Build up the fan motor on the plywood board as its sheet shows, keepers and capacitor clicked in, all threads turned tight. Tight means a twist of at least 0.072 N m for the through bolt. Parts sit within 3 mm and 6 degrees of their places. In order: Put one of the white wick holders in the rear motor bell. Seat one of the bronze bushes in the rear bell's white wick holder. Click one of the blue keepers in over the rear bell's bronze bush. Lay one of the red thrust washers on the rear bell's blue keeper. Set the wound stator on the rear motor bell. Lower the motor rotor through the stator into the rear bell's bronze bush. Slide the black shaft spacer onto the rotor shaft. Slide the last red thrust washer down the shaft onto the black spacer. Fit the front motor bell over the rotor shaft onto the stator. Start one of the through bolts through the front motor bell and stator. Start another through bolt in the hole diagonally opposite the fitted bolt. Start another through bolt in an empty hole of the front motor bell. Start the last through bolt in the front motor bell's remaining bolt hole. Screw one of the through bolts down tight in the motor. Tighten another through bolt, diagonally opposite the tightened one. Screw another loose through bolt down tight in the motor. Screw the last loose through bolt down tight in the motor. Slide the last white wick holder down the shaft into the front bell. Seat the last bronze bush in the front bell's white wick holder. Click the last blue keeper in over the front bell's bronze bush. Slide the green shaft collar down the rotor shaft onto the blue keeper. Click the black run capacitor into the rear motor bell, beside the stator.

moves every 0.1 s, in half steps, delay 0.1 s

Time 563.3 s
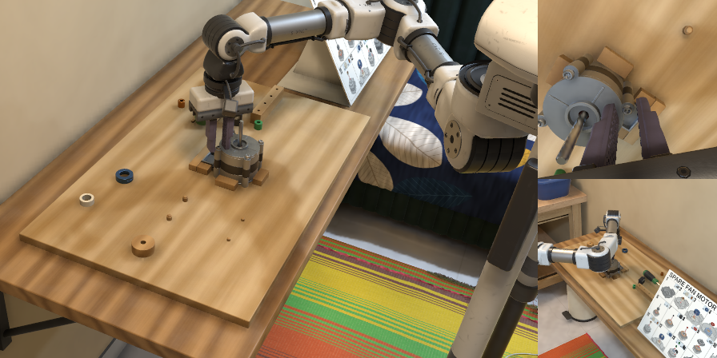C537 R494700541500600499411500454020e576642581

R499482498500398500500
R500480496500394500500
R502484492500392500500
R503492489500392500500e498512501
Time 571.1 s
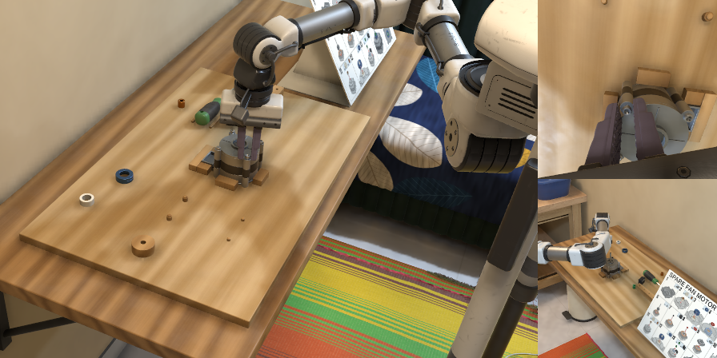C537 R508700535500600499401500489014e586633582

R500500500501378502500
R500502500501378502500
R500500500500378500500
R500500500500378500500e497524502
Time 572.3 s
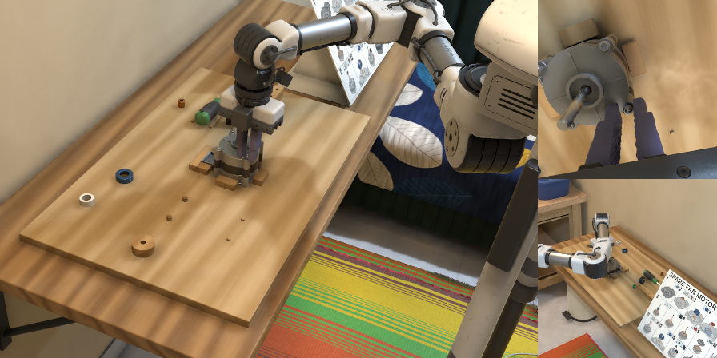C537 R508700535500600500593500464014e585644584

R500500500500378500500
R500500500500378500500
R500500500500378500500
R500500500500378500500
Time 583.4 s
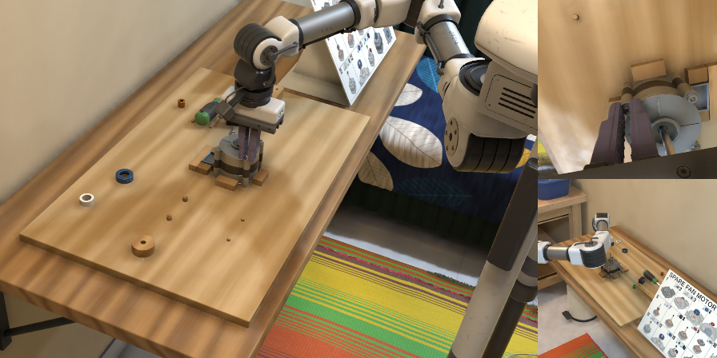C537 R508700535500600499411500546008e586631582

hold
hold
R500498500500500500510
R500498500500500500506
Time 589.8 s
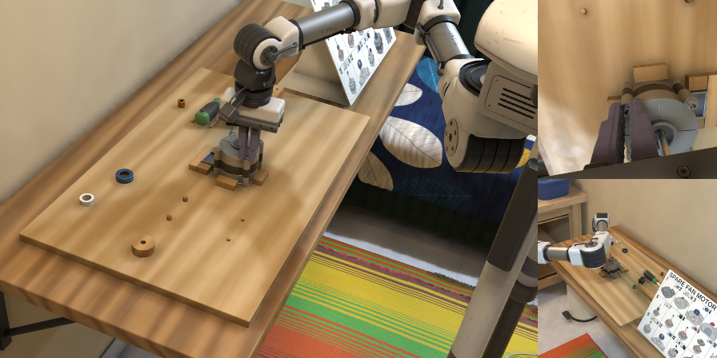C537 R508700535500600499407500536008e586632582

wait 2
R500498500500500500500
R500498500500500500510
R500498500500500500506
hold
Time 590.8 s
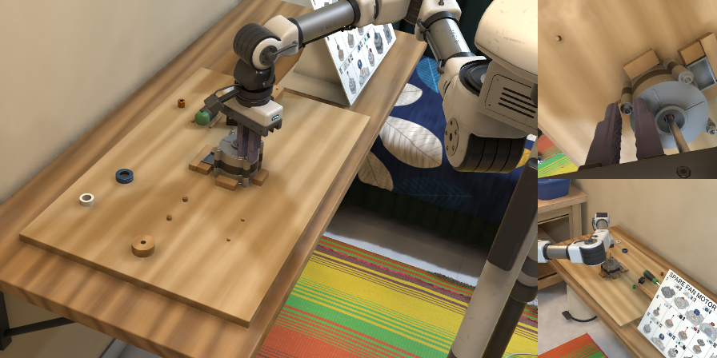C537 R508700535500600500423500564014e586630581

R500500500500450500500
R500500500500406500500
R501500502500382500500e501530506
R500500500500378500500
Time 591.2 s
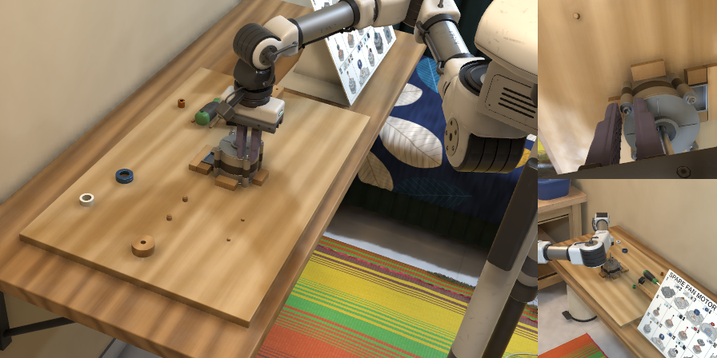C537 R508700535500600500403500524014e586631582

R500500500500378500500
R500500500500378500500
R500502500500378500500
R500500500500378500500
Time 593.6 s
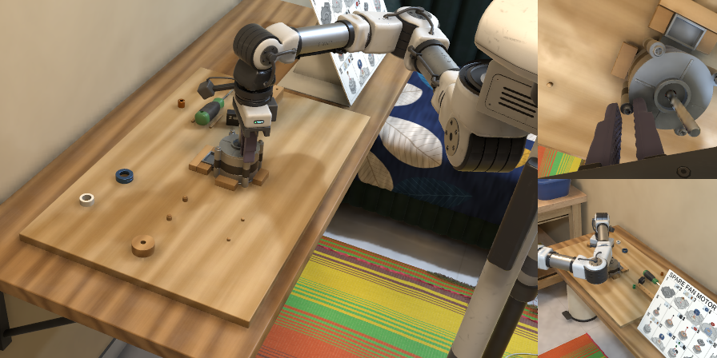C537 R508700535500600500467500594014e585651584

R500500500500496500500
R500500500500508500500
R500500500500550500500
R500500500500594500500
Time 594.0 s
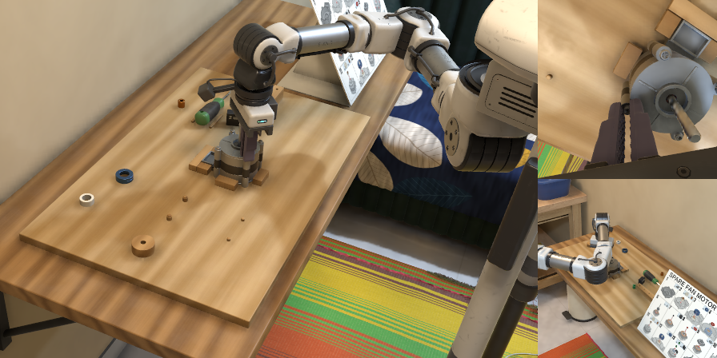C537 R508700535500600500467500594008e585651584

R500500500500618500500e500498500
R502500499500622500500
R502500499500622500500
R502500499500616500500
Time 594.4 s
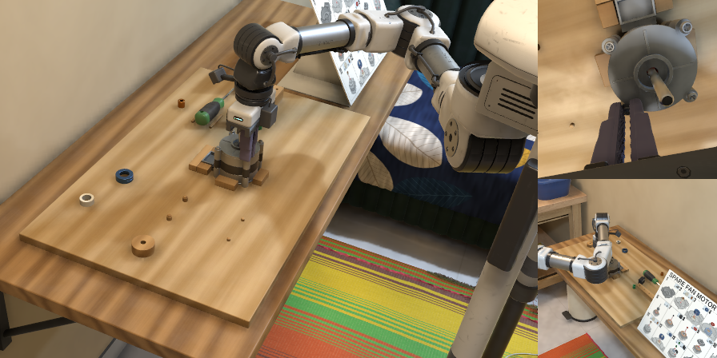C537 R508700535500600500549500587008e585650584

R501500497500588500500
R501500497500560500500
R501500497500544500500
R501500497499540498500
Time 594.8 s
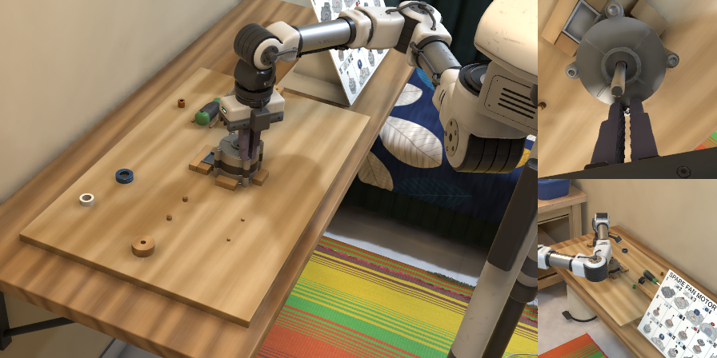C537 R508700535500600500589500545008e585648584

R501500497499540498500
R499500498500544500500
R499500498500572500500e497500499
R499500498498598501500
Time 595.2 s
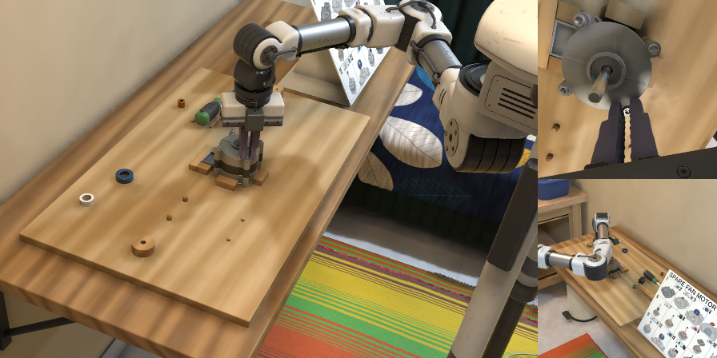C537 R508700535500600500599500514008e585647584

R499500498498586501500
R499498498500558500500
R499498498500544500500
R499498498500540500500
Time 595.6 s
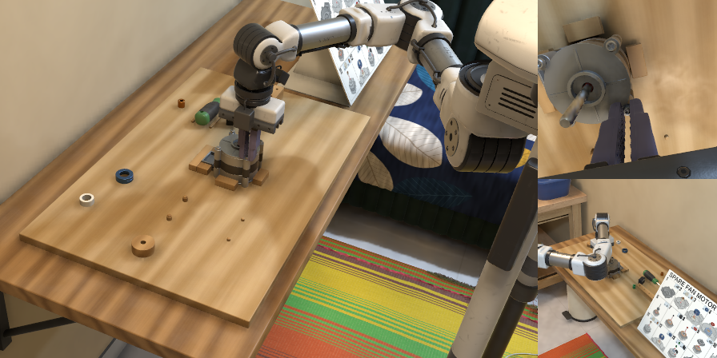C537 R509700535500600500591500459008e585646584

R499498498501540502500
R499498498501546502500
R499498498500572500500
R499498498498602501500
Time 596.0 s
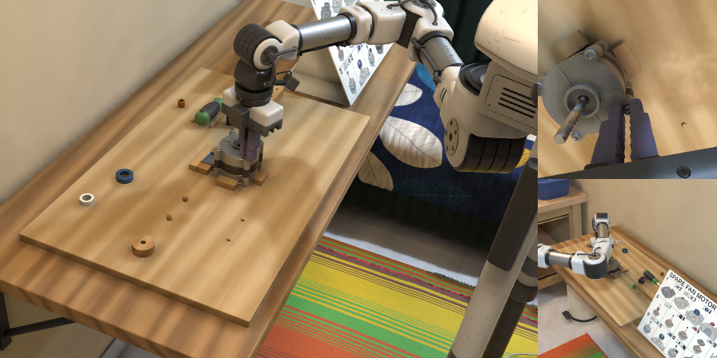C537 R509700535500600500573500431008e585644584

R497498499498618501500e502492499
R497498499500616500500
R500500500500464500500
hold
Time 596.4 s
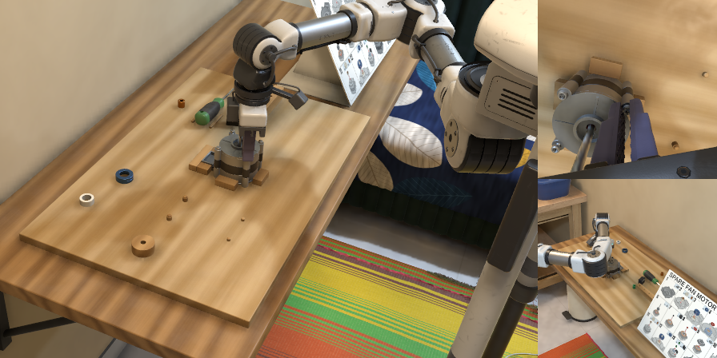C537 R509700535500600499507499400008e586642583

hold
hold
hold
R502500499500550500500
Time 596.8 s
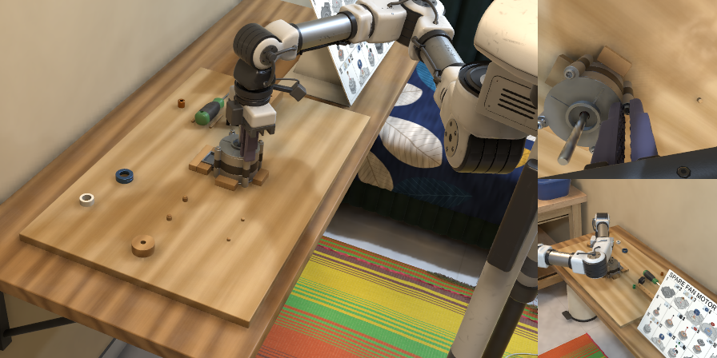C537 R508700535500600499544499410008e586643584

R502500499500600500500
R503500501502622499500
R503500501502624499500
R500500500500624500500
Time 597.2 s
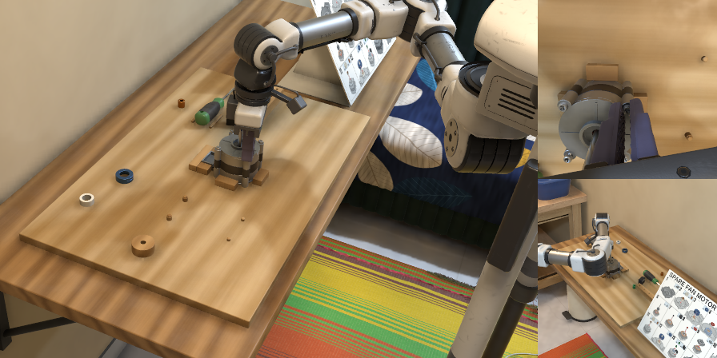C537 R509700535500600500478500402008e586641583

R500500500500624500500
R499500503500624500500e501482497
R501500502500616500500
R501500502502576499500
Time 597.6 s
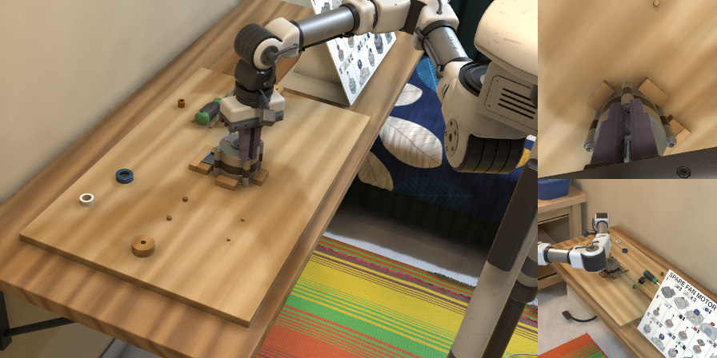C537 R508700535499600499410499456008e586636583

hold
R501500502499506498500
hold
hold
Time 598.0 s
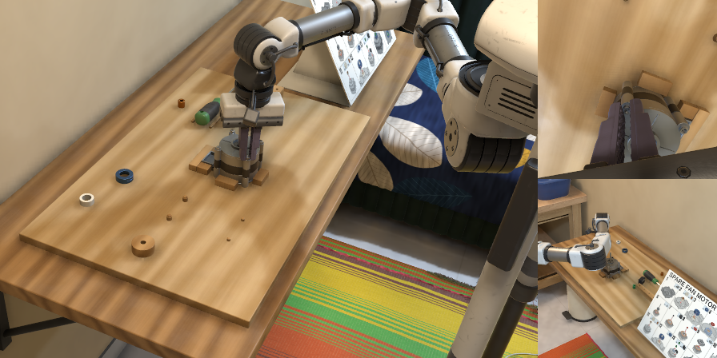C537 R509700535500600499402500478008e586634582

R501500502502500499512
hold
hold
R501500502500498500500
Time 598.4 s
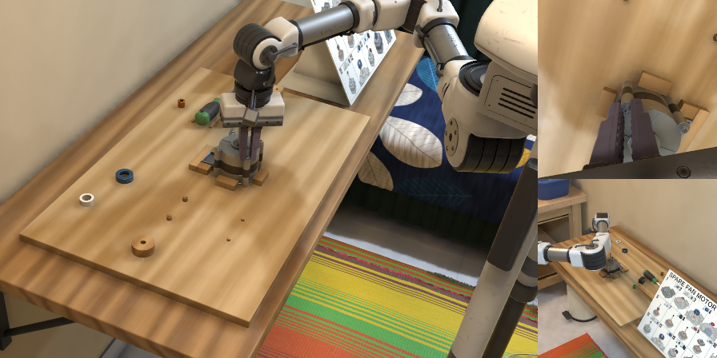C537 R509700535500600500402500478017e586634582

R500498500500492500500
R499494498500456500500
R499488498500418500500
R502482499500398500500
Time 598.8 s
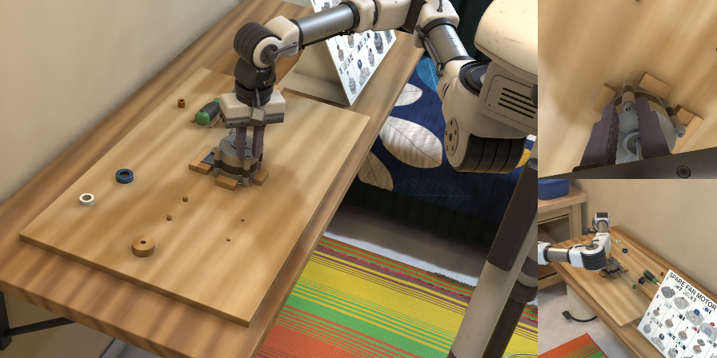C537 R509699535500600500409500458020e586635582

R505480501500394500500e507516505
R515484505498394501500
R523492512500394500500
R528498521500394500500
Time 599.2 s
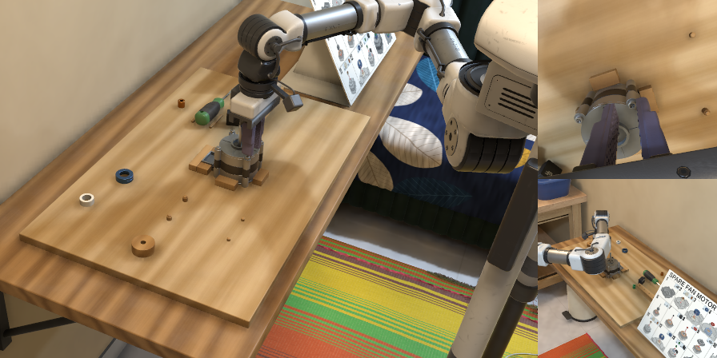C537 R511696536500600499464499407020e588638583

R530500531500394500500
R526500545500394500500
R519500556500394500500
R500500560499394498500e523524503
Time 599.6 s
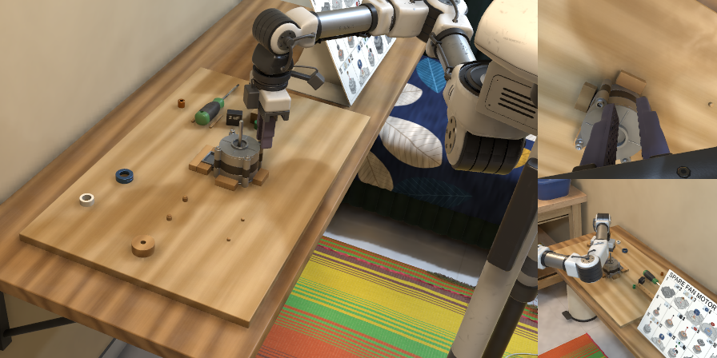C537 R516695544500600500540500408020e596641585

R481500559499394498500e501524502
R463500552500394500500
R452500537500394500500
R449500520500392500500
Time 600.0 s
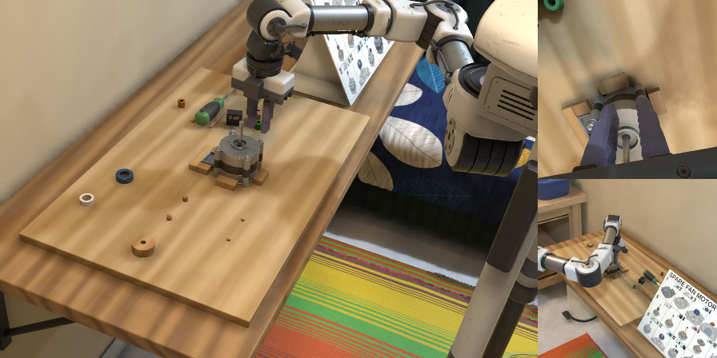C537 R511695555500600499592499462020e598646585

R451502507501392502500
R460502498501394502500
R470500492500394500500
R482504492500394500500
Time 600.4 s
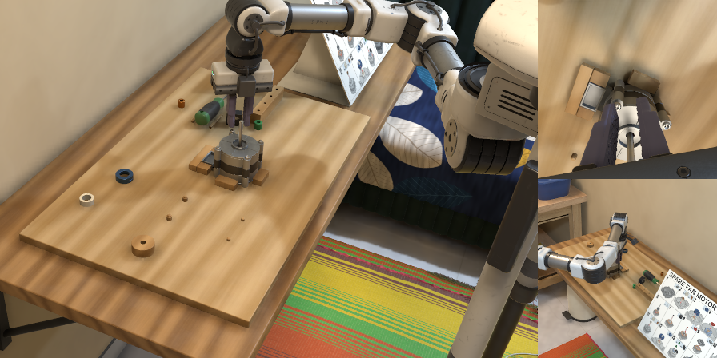C537 R502696556500600500593500538020e589647584

R493510495500394500500
R499516498498394501500
R499518498498394501500
R500516500500394500500
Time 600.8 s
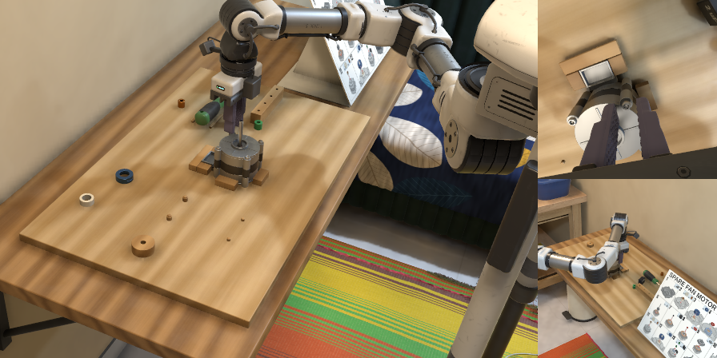C537 R500698555500600499540501592020e586649584

R500512500500400500480
R500506500500436500500
hold
hold
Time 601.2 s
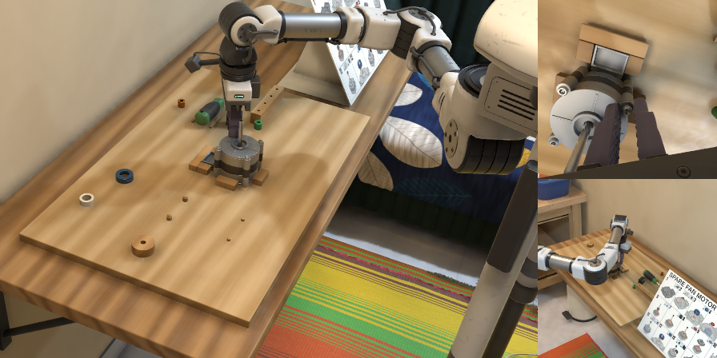C537 R500700555500600499484501599010e586651584

hold
hold
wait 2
R500500500500548500500e501504502
R500500500500598500500
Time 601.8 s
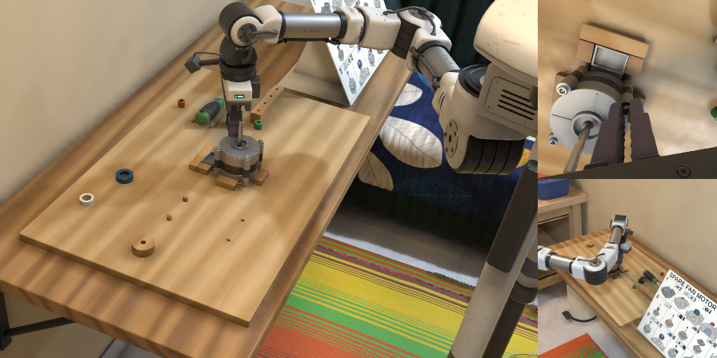C537 R500700555500600500487501599008e586651584

R500500500500620500500
R500500500502622499500e498500501
R500500500502624499500
R500500500500622500500
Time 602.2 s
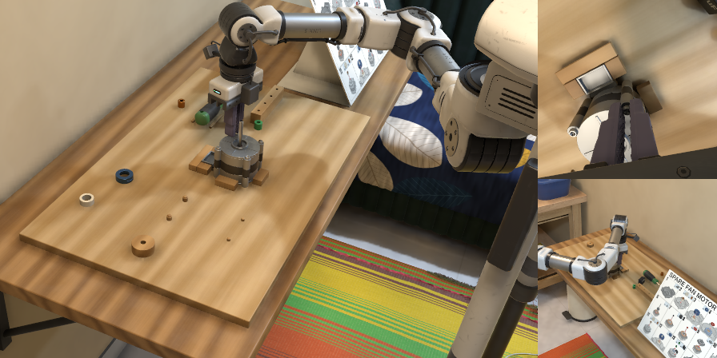C537 R500700555500600499567500574008e586651584

R501500502500622500500
R501500502502622499500
R501500502502622499500
R501500502502622499500e500498500
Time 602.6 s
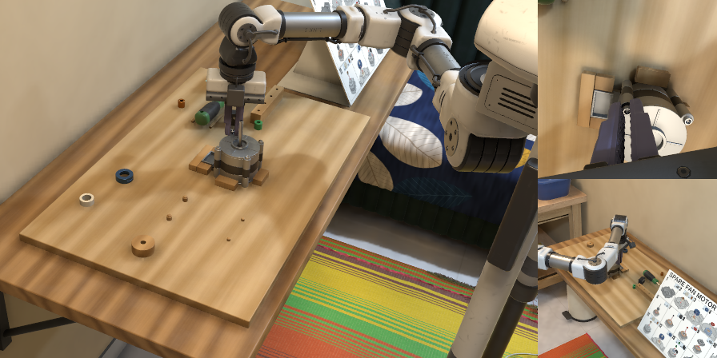C537 R500700555500600499600500494008e586650584

R501500502502624499500
R503500501502624499500
R503500501502622499500
R503500501502622499500e500496500
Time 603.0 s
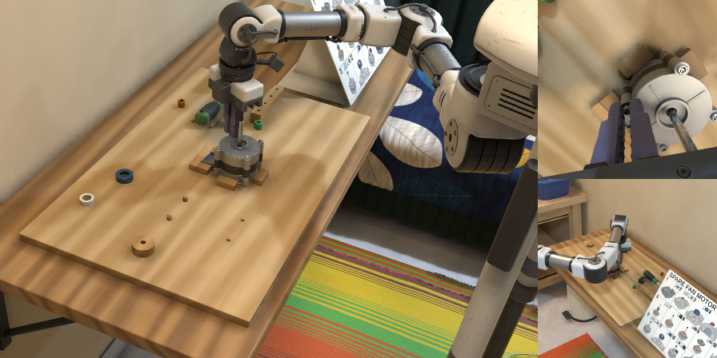C537 R500700555500600499558500418008e586649584

R503500501500622500500
R503498501500622500500
R503498501501622497500
R504498500501622497500
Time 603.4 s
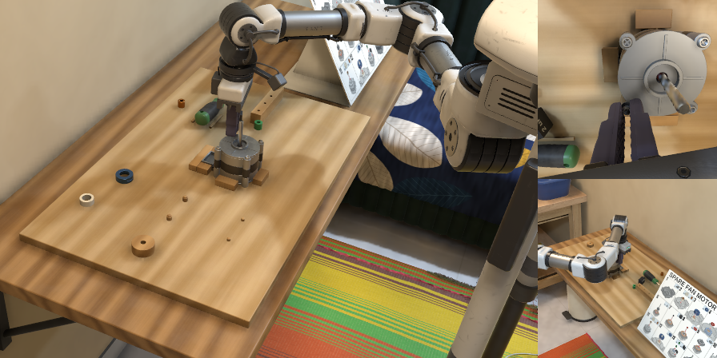C537 R500700555499600500473499404008e586648584

R504498500500622500500e500498500
R503498498500622500500
R503498498499622498500
R502498499499622498500
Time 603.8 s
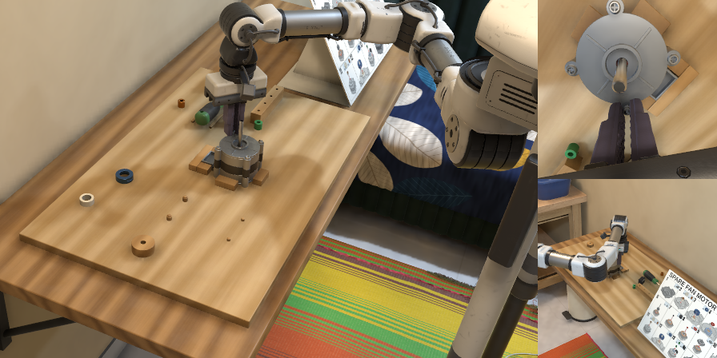C537 R500700556499600500408499460008e587647584

R502498499499622498500
R502498499500622500500
R502498499500622500500
R502498499499614498500
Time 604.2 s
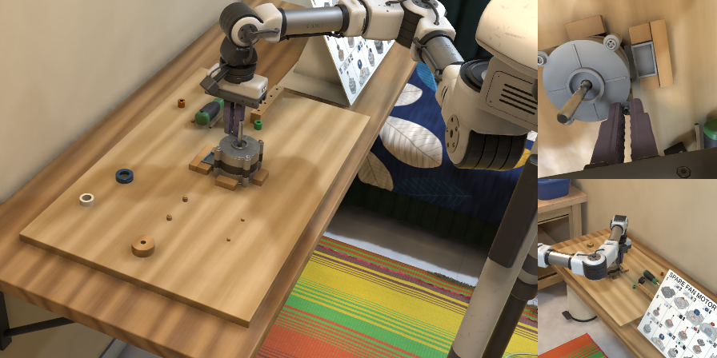C537 R500700556500600500411500546008e587645584

R502498499499574498500
hold
R500498500500504500500
hold
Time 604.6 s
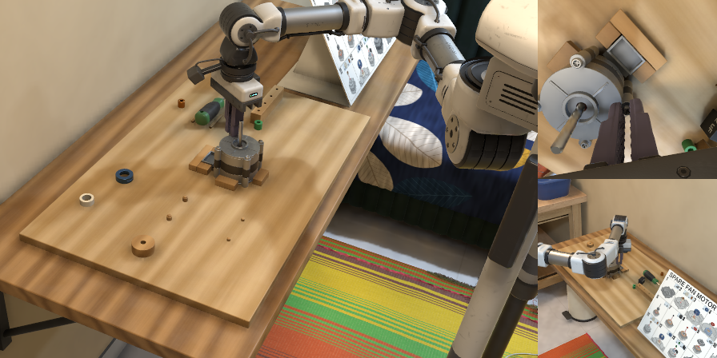C537 R500700556500600499439500579008e587643584

R500498500500500500510
R500498500500500500506
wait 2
R500500500500492500500
R500500500500450500500
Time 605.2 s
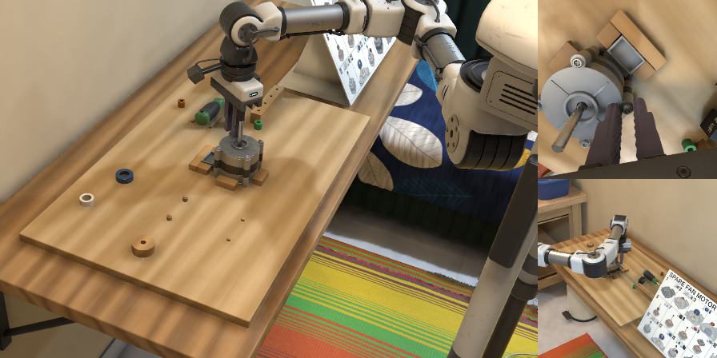C537 R500700555500600500439500579014e587643584

R500500500500406500500
R500500500500384500500
R499500498500378500500
R499500498500376500500e498514501
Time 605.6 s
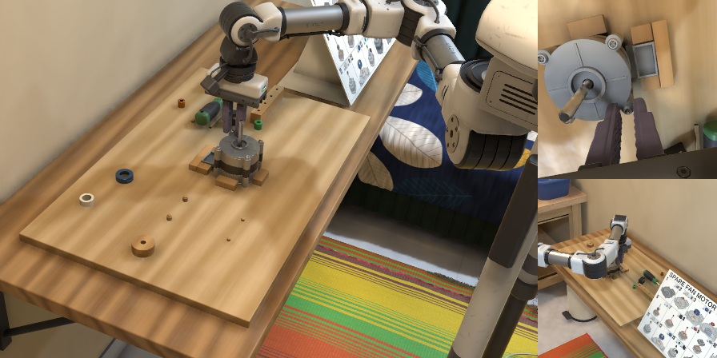C537 R500700555500600500403500524014e587643584

R500500500500378500500
R500502500500378500500
R500502500500378500500
R500500500500378500500
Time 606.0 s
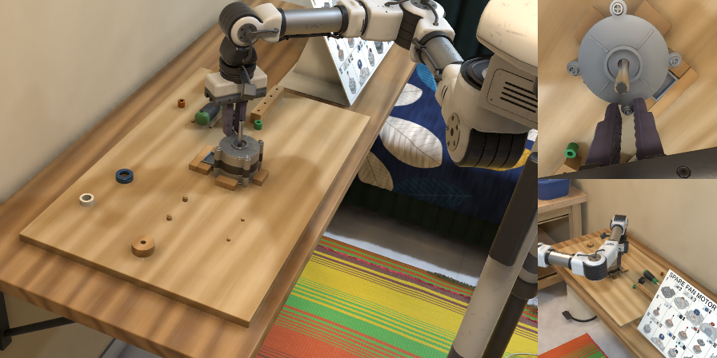C537 R500700555500600500420500439014e586645584

R500500500500378500500e500508500
R500500500500378500500
R500500500500378500500
R500498500500376500500
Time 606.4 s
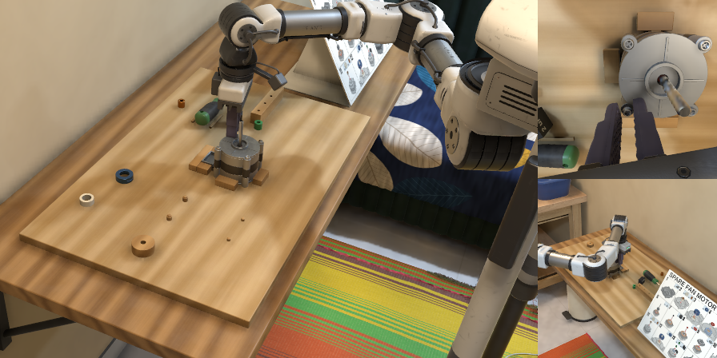C537 R500700555500600500497500400014e586647584

R500500500497376499500e498514501
R500500500497378499500
R500500500500378500500
R500502500500378500500
